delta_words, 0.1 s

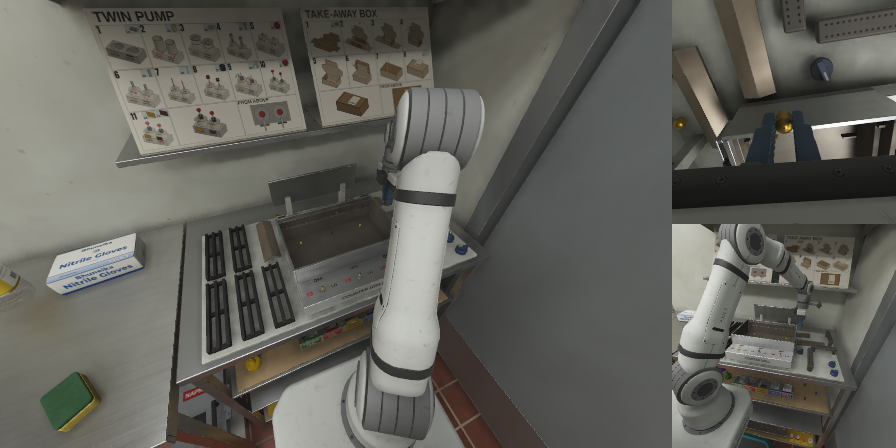R 175 485 639, 1 100 0, 33 0 -94, 17. Base. Camera 1542, 0 68 73, 100 0 0

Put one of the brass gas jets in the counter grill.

R left 32 up 6 near 6 ccw 16 close 16 B500500500
